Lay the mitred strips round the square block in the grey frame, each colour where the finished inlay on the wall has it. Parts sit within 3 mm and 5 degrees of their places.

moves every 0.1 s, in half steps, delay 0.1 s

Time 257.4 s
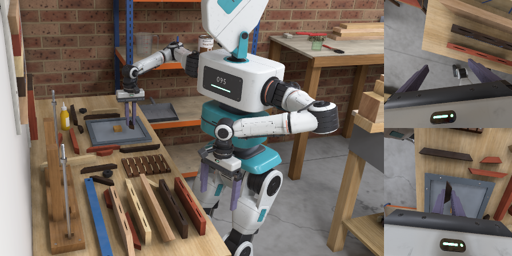C525 R435722726501600499406500467018e487641776 L533711554500600500431500572128e605624540

R469510603e534500509
R479508571e517500504
R489504538503498501500
R495502515
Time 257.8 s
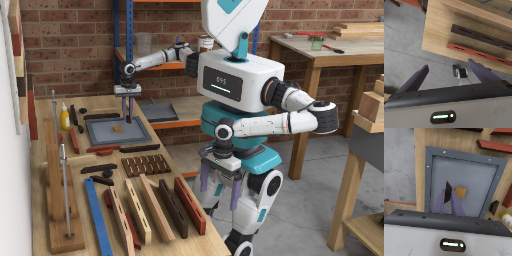C525 R430724745500600499406500467018e495642779 L533711554500600500431500572128e605624540

R499500506
hold
hold
hold
R499518498
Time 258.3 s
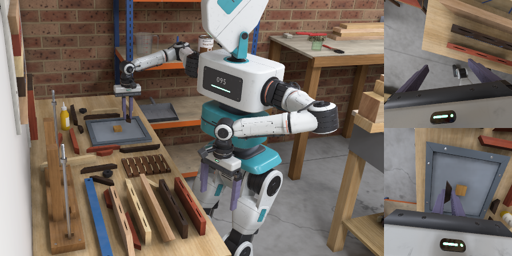C525 R429724746500600500406500466018e495641779 L533711554500600500431500572128e605624540

R497534499
R496544500
R497546499e488510496
R499538498
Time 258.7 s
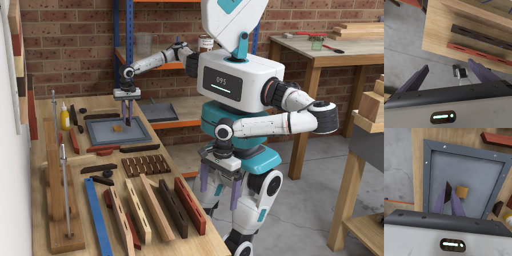C525 R429732746500600500406500466018e492642778 L533711554500600500431500572128e605624540

R500526500498500501516
R501514502
R500506500
hold
